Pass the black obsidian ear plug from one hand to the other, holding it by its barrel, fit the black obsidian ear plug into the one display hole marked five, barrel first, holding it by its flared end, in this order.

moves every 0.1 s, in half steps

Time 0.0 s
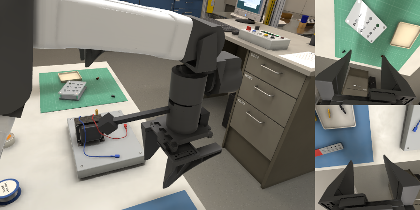C530 R508592333498600500454499589075 L439591463500600499453501588075

L500500500500500500460
L510506500500506500460
L524512499502514499463
L545526495502528499500
L569540487502544499500
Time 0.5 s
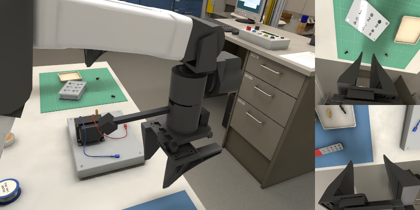C530 R508592333498600500454499589075 L444594462499600499464501593024

L585554479504554499500
L593562473504558499500
L589564468504560499500
L582564466503560500500
L568560467503552500500
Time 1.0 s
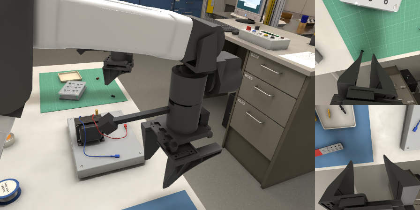C530 R508592333498600500454499589075 L463607454499600500511500599024

L555554470503542500500
L540540479503530500500
L525526490503518500500
L516514498503508498500
L511510501503504498500
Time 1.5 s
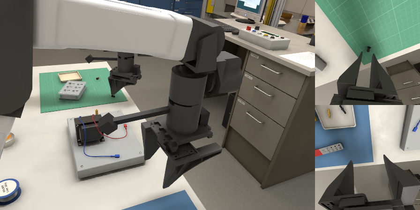C530 R508592333498600500454499589075 L469613450499600501528500596024

hold
hold
L501518502502500503500
L497528502502498503500
L497534502502498503500
L494536502
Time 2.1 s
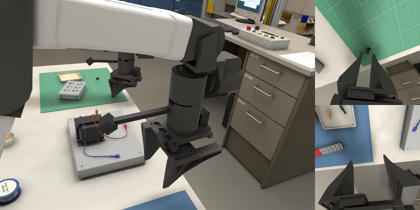C530 R508592333498600500454499589075 L469615451499600501527499596024

L496528501
L497524500
hold
hold
L504498502500504497500
L510486500498510491500
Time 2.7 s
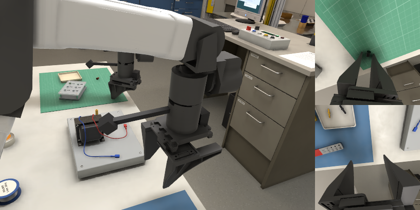C530 R508592333498600500454499589075 L469618451499600501528500596024

L510484497498510491500
hold
L507496499499502496500
L504506499499502498500
L504510499
L505512496497502500500
hold
L505512496
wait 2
L509498498498502494500
L512486499498502491500
L512484496500502490500
hold
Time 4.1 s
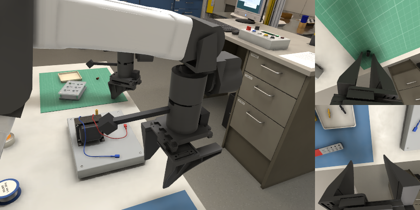C530 R508592333498600500454499589075 L469618450500600500531500595024

L510496500498500494500
L507506499498500497500
L508510497497502500500
L506512495
hold
L504512499
hold
hold
L505512496498500501476
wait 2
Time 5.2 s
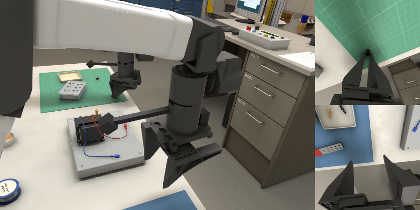C530 R508592333498600500454499589075 L470618450500600500531500595007

hold
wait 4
R500502513501488494460 L502506499
R502504529503474488460 L500498497
R502508552504454479460 L501490494
R503506572505438471473 L499478496497498500500
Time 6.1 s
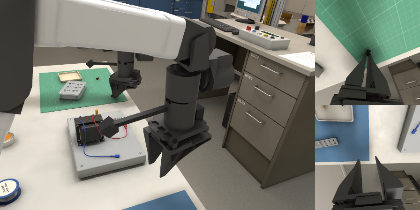C530 R509594338503600501441501580031 L469617450500600500531500595007

R501504588507428464500 L499460493496494495500
R497502596509424463500 L499446488495488494500
R488504601509424463500 L492442481491478492500
R480506604508424461500 L487442474487472493500
R470502605508424458500 L485444468483464491500
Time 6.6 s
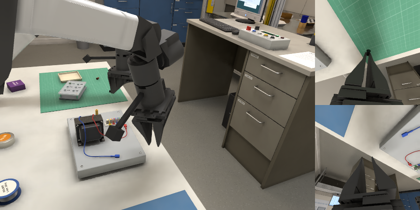C530 R507598362526595517407520531021 L468610447502600494519505598007

R461496606508424458500 L480448465480458490500
R450488605509426457500 L475454461478456492500
R440482605510426454500 L474456460478456494500
R427476601511428453500 L475456456476456496500
R414470598511430453500 L479456453473456495500
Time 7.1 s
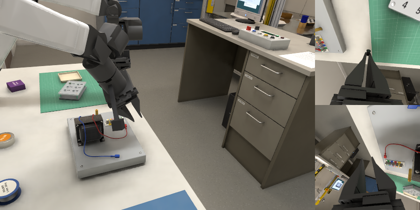C530 R494597388538581545418552476021 L462600438510597480485522596007

R405466590513432452500 L479454453473456495500
R401464581516434452500 L478452456475458497500
R391460568519436450500 L479456460476462499500
R379454557520440451500 L478462466479468499500
R370452541523444451500 L485470474483474498500
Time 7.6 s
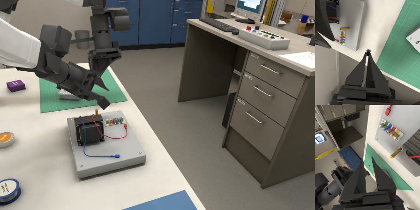C530 R471591406534561571461578451021 L457592428518592466458538582007

R371456533523446454500 L490476480486480498500
R387478525519454460500 L496484488
R412496524514462469500 L498490494496494498500
R459502529510478480500
R500506536506490488500
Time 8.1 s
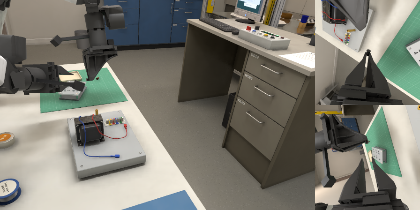C530 R445585415518539590508591459021 L455589424520590462449543574007

R508510527
R508504517
R504496512
R504494512504500499500
R503494510
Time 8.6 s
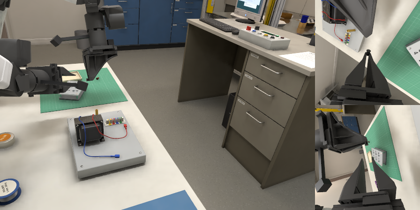C530 R446587417517539590510590458021 L455589424520590462449543574007

hold
R505498509
R511502514500498500500
R519508521500496503500
R527514525498496504500
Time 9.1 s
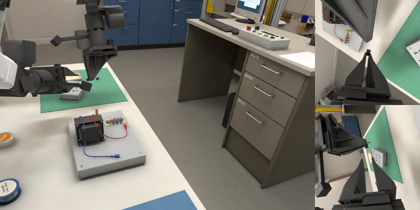C530 R448588419516540590509591459021 L455589424520590462449543574007

R528518526495496504500
R524510527497496502500
R518502526501496502500
R513502523
R511506517
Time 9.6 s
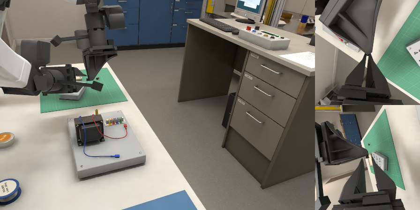C530 R453590424513541590508590458021 L455589424520590462449543574007

R507504512
hold
hold
R502498509502498499479
hold
hold
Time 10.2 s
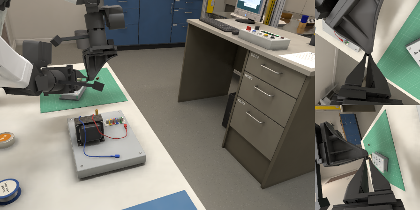C530 R453590424513540591508591458009 L455589424520590462449543574007

R503500508
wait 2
R503502508 L500492500498498497518
L501492502
L508492507499500498500
R503500508500500500500 L514494517498500501500
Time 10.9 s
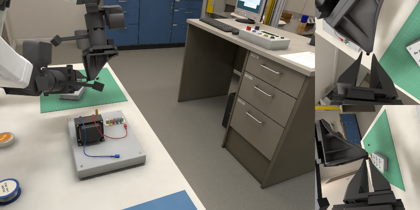C530 R453590424513541590508590458008 L455589425520590461449543574025

R501504514499502508500 L517492535500502500500
R499506524498504520500 L512498554503504500500
R497508538494510538500 L491514576510510503500
R491508550494514553500 L470532595520516502500
R489512557493518562500 L455536601527522499500
